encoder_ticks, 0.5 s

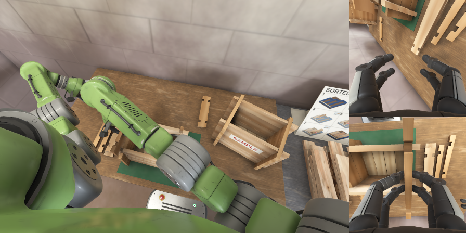R joints -63 25 62 11 41 -121 16, 331 294 214, 0 -1 -100, 3 100 -1, 8, tips 19 -10 146, 18 14 146, -18 13 146, -18 -11 146. L joints 53 37 27 23 95 -141 -60, 494 494 182, 27 -66 -70, -27 65 -71, 61, tips 18 38 146, 18 -38 146, -18 -38 146, -18 38 146. Torso joints 803. Base. Head 13 60. Camera 98 22 830, 48 11 -87, 22 -97 0
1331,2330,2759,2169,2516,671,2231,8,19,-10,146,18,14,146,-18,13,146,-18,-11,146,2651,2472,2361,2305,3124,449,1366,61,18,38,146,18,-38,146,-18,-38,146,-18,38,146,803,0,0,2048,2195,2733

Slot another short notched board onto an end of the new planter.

1332,2327,2752,2173,2512,680,2224,0,19,21,127,18,-29,115,-18,-31,113,-18,31,115,2652,2462,2368,2313,3124,453,1366,61,18,38,146,18,-38,146,-18,-38,146,-18,38,147,803,0,0,2048,2194,2733
